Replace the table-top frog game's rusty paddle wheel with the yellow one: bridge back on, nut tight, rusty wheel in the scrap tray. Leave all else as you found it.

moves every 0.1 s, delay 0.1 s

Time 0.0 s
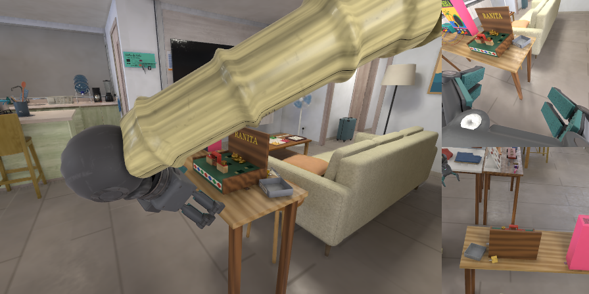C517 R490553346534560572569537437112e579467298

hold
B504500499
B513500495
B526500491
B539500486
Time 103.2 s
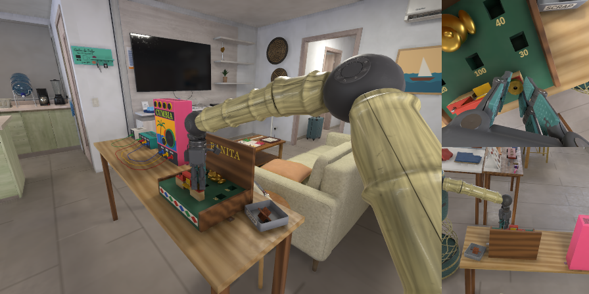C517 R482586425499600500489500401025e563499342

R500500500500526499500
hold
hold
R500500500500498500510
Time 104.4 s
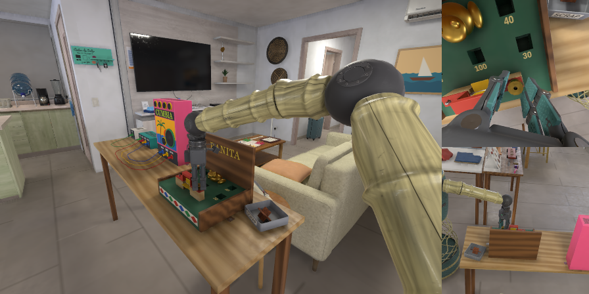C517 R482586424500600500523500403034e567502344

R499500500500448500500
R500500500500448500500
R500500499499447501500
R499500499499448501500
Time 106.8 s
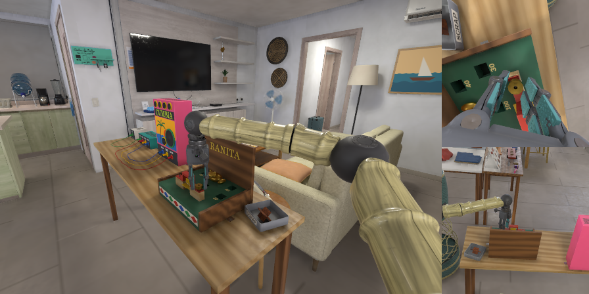C517 R482585424500600500402500479034e584540363

R500500500500451501500
R500500500500469500500
hold
hold
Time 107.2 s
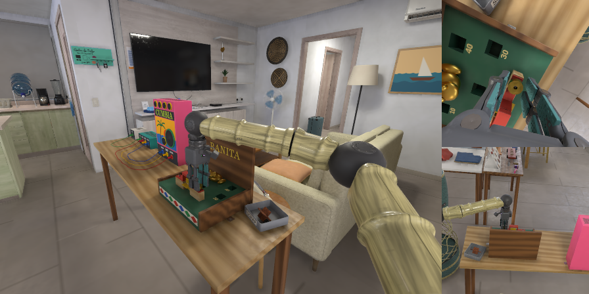C517 R482585424500600500435500424034e585544364

R500499499500500500500
hold
R500500500500500500485
hold
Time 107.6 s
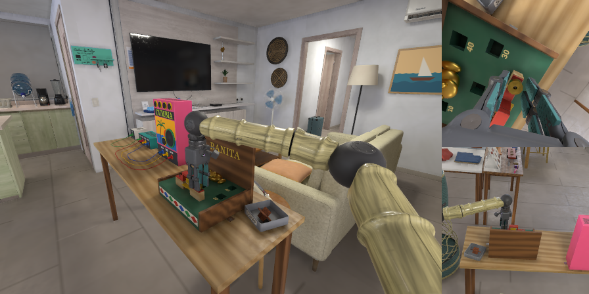C517 R482585424500600500436500423034e585544364

hold
R500500500
R500500500500504500500
R500500500500522500493
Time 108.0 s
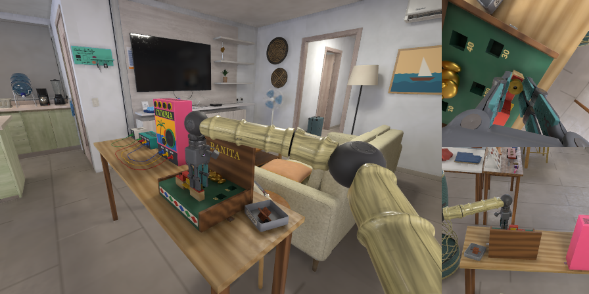C517 R482585424500600500435500424026e585544364

R500500500500541500500
R500500500500550499500
R500500500500552499500
R500500500500553499504e499492497
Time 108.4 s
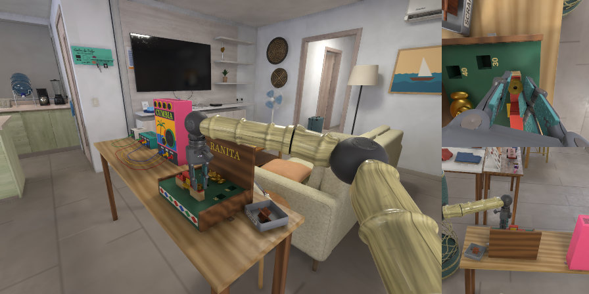C517 R482585424499600500404499473025e585541363

R500500500500553499500
R500500500500553499500
R500500500500553499500
R500500500500552499500
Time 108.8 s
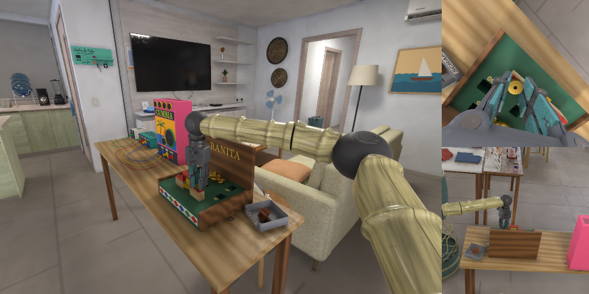C517 R482585424499600500413499550025e584537361

R500500500500552499500
R500500500500552498500
R500500500500553498500
R500500500500553499500
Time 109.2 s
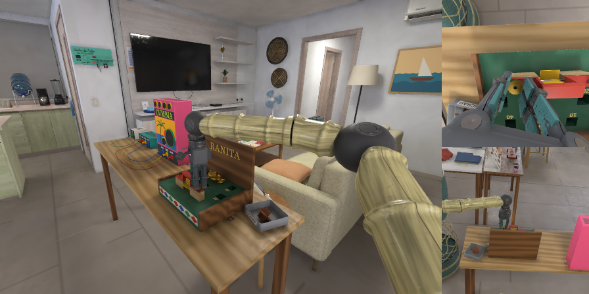C517 R482585424500600500472499596025e583531359

R500500500500553500500
R500500500500553499500
R500500500500554499500
R500500500500555499500
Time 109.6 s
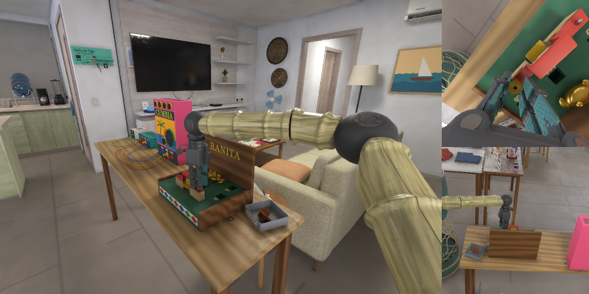C517 R482585424500600500549500587025e581525357

R500500500500555499500
R500500500500554499500
R500500500500555499500
R500500500500555499500
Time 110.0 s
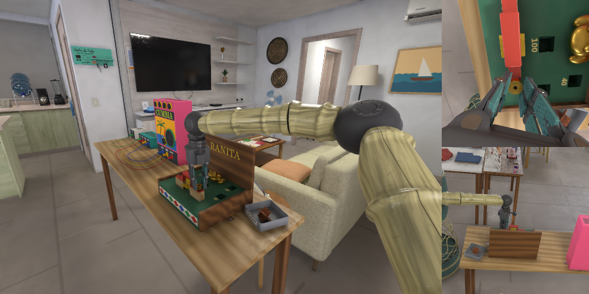C517 R482585424499600500597501524025e578519354

R500500500500555499500
R500500500500555498500
R500500500500555498500
R500500500500555498500
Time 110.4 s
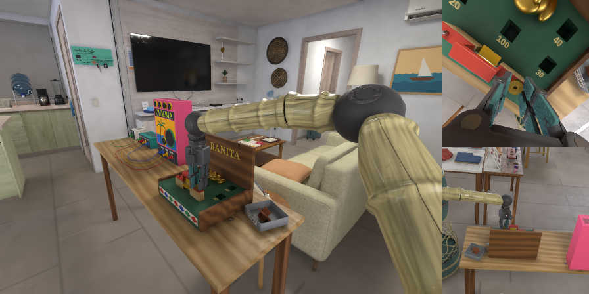C517 R482586424499600500583500445025e574511350

R500500500500555499500
R500500500500555499500
R500500500500555498500
R499500500500555498500
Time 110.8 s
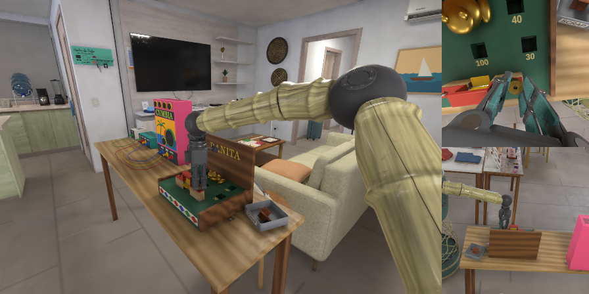C517 R482586424499600500516500401025e568503345

R499500500500555499500
R500500500500547499500
R500500500500525499500
hold
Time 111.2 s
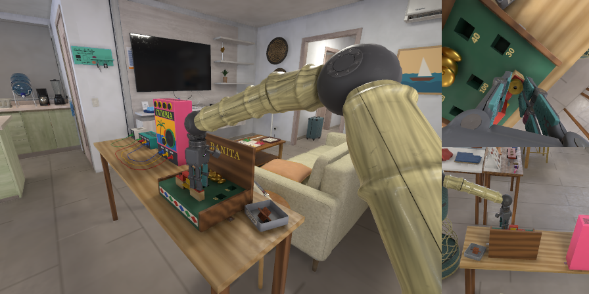C517 R482586425500600500447500415025e560496340

R500500500500501500500
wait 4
R500501500
hold
hold
R500501500500498500510
R500501500500495500509
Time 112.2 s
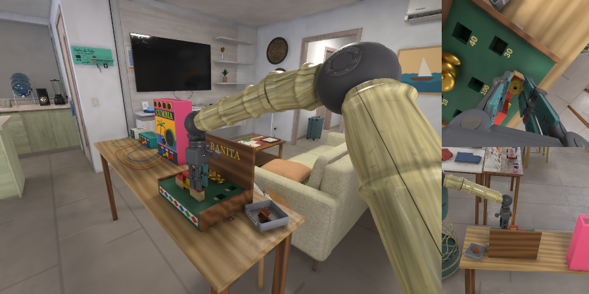C517 R482586424500600500445500416025e559496339

R500501500500485500500
R500500500500472500500
R500500500500460500500
R500500500500452500500
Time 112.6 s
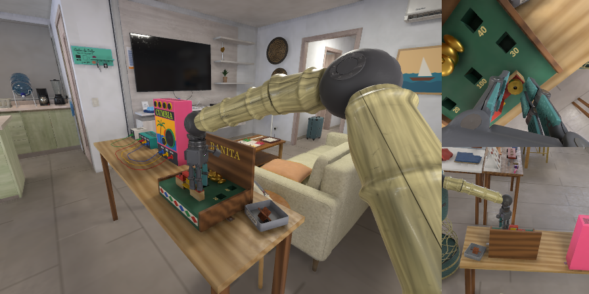C517 R482586425500600500473500404034e561498341

R500500500500448500500
R500500500500447501500
R500500500499447501500
R500500500499447500500
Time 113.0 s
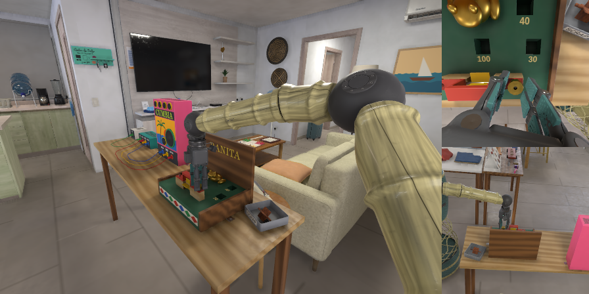C517 R482586425500600500548500412034e569505346

R499500500500448500500
R500500499500447501500
R500500499500448501500
R500500500500447500500
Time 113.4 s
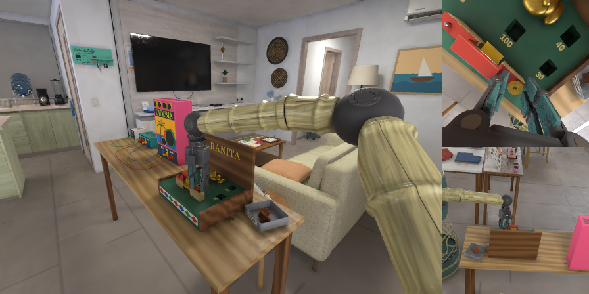C517 R482586424500600500596500472034e575513351

R499500500500448500500
R500500500500447500500
R501501500499447500500
R500500500499447500500
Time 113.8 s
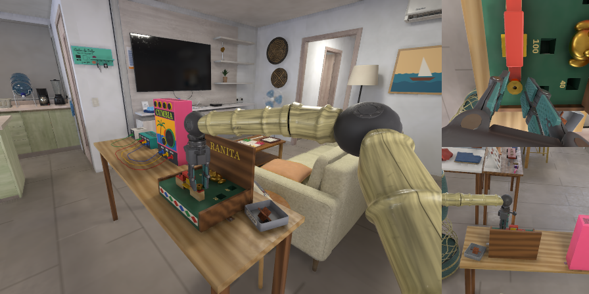C517 R482586424501600500588499548034e579520354

R499500500500448501500
R500500499500448501500
R500500499500447500500
R499500500500447500500
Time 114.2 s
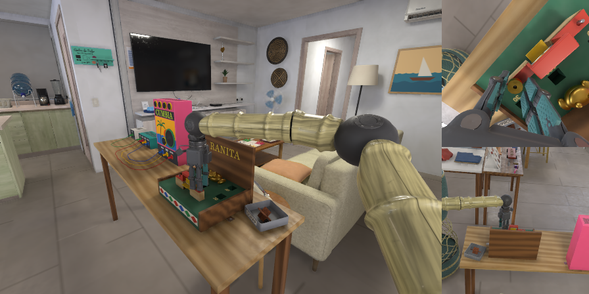C517 R482586424500600500528500596034e582527357

R499500500499448500500
R500500500499448500500
R500500500500447500500
R500499500500446501500
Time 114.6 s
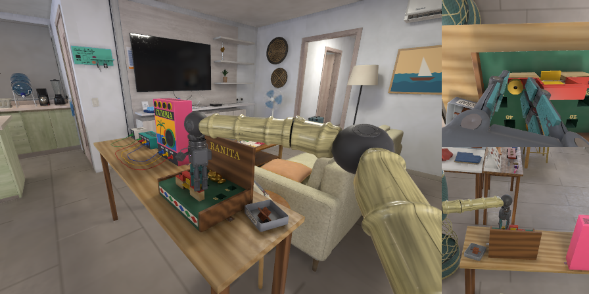C517 R482586424500600500453500588034e583532360

R500500499500447501500
R499501500500448500500
R499500499500447500500
R499500499500447500500
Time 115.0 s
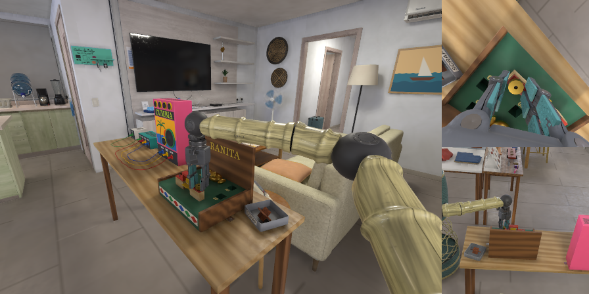C517 R482586424500600500404500528034e584538362

R500499500500448500500
R500500500499447500500
R500500500500447500500
R500500500500451500500
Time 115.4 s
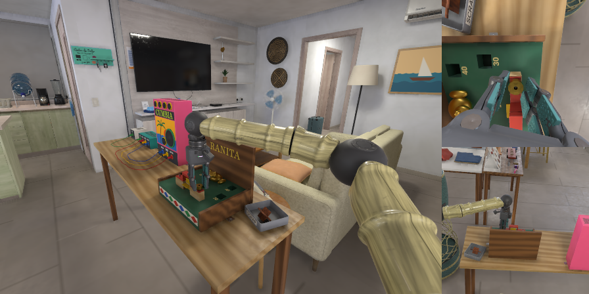C517 R482586424500600500412500452034e585542363

R500500499500469500500
hold
hold
hold
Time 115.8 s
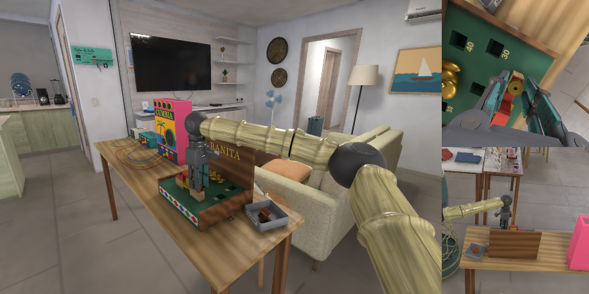C517 R482586424500600500436500423034e585544364

hold
R500500500500500500479
hold
hold
hold
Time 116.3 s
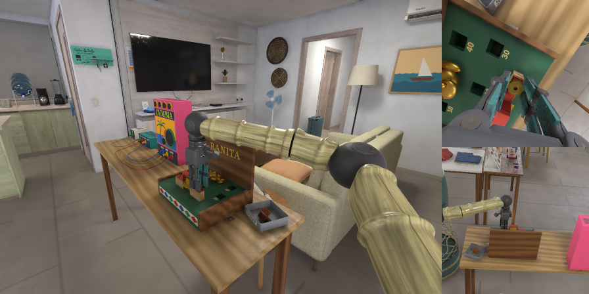C517 R482586424500600500436500423025e585544364

R500499500500504500500
R500499500500522500500
R500499500500541500500
R500500500500550500500
